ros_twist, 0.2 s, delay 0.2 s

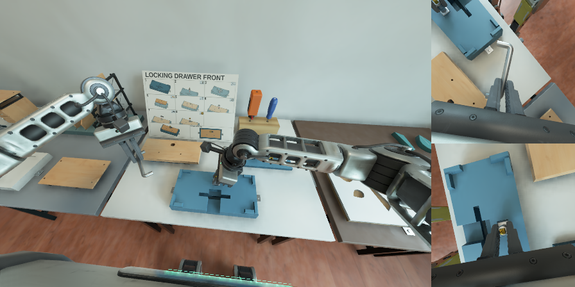R 352 26 68, 0 34 -94, 100 0 0, 14. L 361 282 154, -28 -20 -94, -60 80 0, 10. Base. Camera 117 7 533, 65 6 -76, 9 -100 0

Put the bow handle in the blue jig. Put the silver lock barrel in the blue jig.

right_twist: {linear: {x: -0.001, y: 0.000, z: -0.002}, angular: {x: 0.15, y: -0.03, z: 0.00}}
right_gripper: {position: 0.000}
left_twist: {linear: {x: 0.000, y: 0.000, z: 0.000}, angular: {x: 0.00, y: 0.00, z: 0.00}}
left_gripper: {position: 0.000}
cmd_vel: {linear: {x: 0.000, y: 0.000}, angular: {z: 0.00}}
